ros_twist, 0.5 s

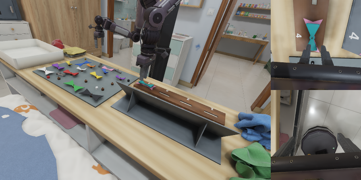R 441 -111 836, 0 0 -100, -26 -96 0, 110. L 86 510 854, 0 0 -100, 59 81 0, 25. Base. Camera 184 1130 1157, -9 -84 -53, -99 3 12

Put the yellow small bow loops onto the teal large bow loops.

right_twist: {linear: {x: 0.001, y: 0.000, z: 0.000}, angular: {x: 0.00, y: 0.00, z: 0.00}}
right_gripper: {position: 0.110}
left_twist: {linear: {x: 0.216, y: -0.064, z: 0.006}, angular: {x: 0.00, y: 0.01, z: -0.13}}
left_gripper: {position: 0.025}
cmd_vel: {linear: {x: 0.000, y: 0.000}, angular: {z: 0.000}}
